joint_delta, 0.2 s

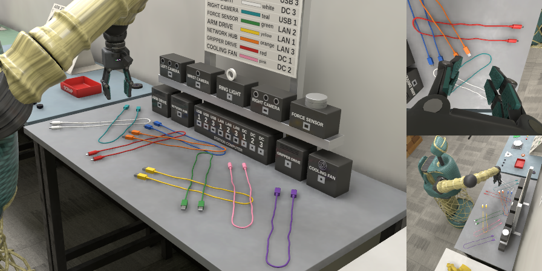R joints 125 10 54 107 -59 -54 9, 640 121 177, 2 4 -100, -92 38 0, 56. Torso joints 644. Camera -379 -1265 751, 66 64 -39, 70 -71 1

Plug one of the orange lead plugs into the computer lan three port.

R450512501472467499353500 T499
